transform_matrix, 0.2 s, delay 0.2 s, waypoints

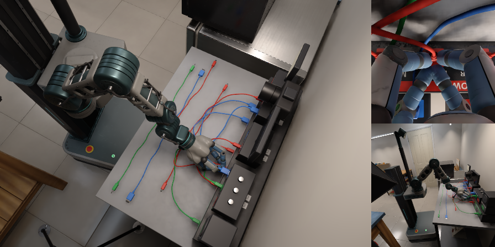R 667 -200 45, 82 -16 -54, 51 62 60, 2, tips 0 -14 156, 19 0 158, 0 7 153, -10 0 154. Base. Camera 588 -470 1035, -9 37 -93, 96 27 2
matrix: -0.243 0.510 0.825 0.667 0.768 0.621 -0.157 -0.200 -0.592 0.595 -0.543 0.045; gripper: 0.002; thumb: 0.000 -0.014 0.156; index: 0.019 0.000 0.158; middle: 0.000 0.007 0.153; ring: -0.010 0.000 0.154
base: 0.000 0.000 0.000

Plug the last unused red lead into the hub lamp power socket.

matrix: -0.250 0.510 0.823 0.645 0.767 0.623 -0.153 -0.196 -0.591 0.593 -0.547 0.056; gripper: 0.045; thumb: 0.000 -0.035 0.158; index: 0.032 0.000 0.158; middle: 0.000 0.030 0.158; ring: -0.037 0.000 0.158
